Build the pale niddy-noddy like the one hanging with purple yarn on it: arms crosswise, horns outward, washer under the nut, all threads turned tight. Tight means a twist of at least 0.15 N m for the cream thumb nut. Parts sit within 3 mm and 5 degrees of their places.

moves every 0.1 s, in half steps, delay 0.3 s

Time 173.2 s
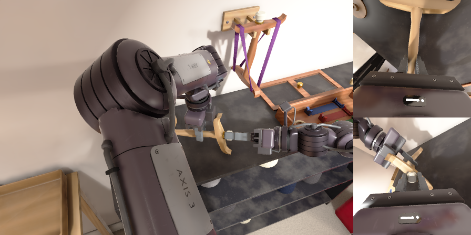C547 R531636356411531533545572554027e664587331 L513646362512599493536503593022e482543299

R499498497446518519500
R499498497446518519500
R498500496446520519500
R498500496446520519500
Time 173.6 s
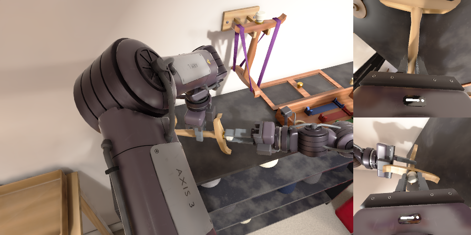C547 R531636356411531533537592513027e665588330 L513646362512599493536503593022e482543299

R499500497448518520500e495500504
R499498497448518520500
R499498497446520519500
R499498497446520519500
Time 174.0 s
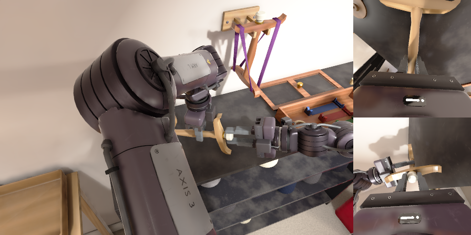C547 R531636356411531533524594475027e665589329 L513646362512599493536503593022e482543299

R499498497446518519500
R499498497446518519500
R499500497449518518500
R498500496463514515500
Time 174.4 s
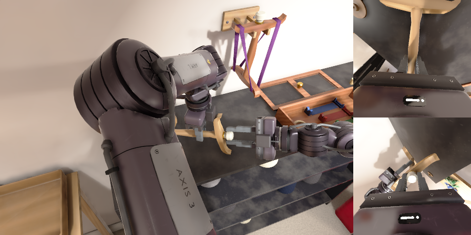C547 R531636356411531533502575433027e665590329 L513646362512599493536503593022e482543299

R499500497476510509500
R499498497481508507500
R499498497482506506500
R499498497482506506500
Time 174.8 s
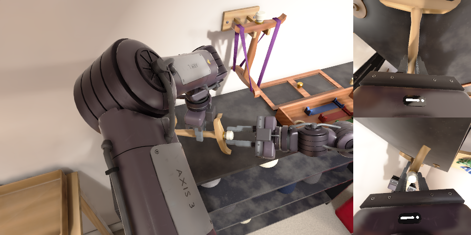C547 R531637356411531532484545412027e666591328 L513646362512599493536503593022e482543299

R499498497480508506500
R498498496467512512500
R498498496455516517500
R499498497449518518500e496502502
